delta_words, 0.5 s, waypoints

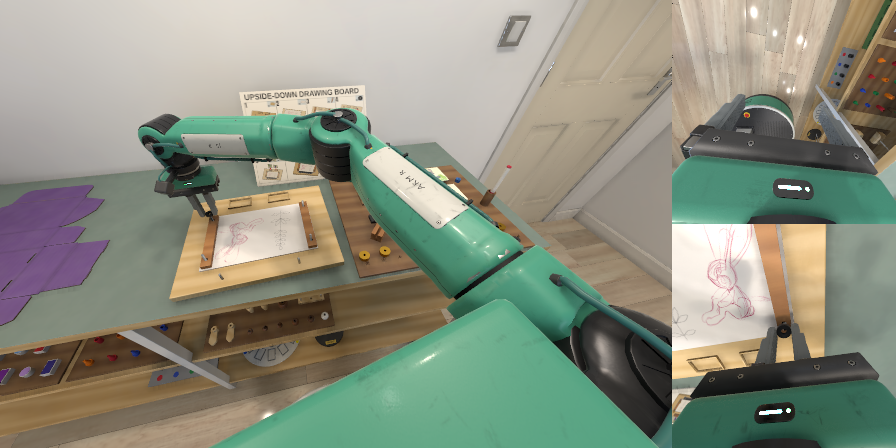R -350 416 454, 0 100 0, -97 0 -25, 21. L -609 443 -182, 1 100 1, -21 0 98, 110. Base. Head -23 46. Camera 486, 0 72 70, 100 0 0

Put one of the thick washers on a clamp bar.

R down 12 close 21 L right 0 tipaway 0 B500500500
